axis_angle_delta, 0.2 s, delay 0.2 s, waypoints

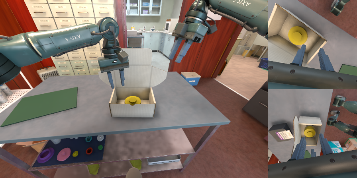R 525 -170 285, -8 30 -95, -95 -31 -2, 36. L 486 73 180, -5 -7 -100, -38 92 -5, 36. Base. Head 0 34. Camera 118 0 407, 83 0 -56, 0 -100 0

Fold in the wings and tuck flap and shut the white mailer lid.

right position: 2.1 1.5 0.2; rotation: 0.96 0.15 -0.23 21.9
left position: 1.3 6.1 3.5; rotation: -0.26 0.25 0.93 24.7
base: 0.0 0.0 0.0
head: -0.3 0.1
